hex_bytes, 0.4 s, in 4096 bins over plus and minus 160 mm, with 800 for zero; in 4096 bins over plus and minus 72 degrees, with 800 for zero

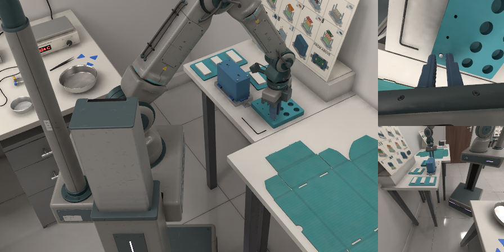R 216 1049 1101, 0 100 0, 60 0 80, 14. Base. Camera 1899, -4 70 71, 100 6 0

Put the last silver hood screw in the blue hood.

7F78058437FF7F37D0DF4800800800
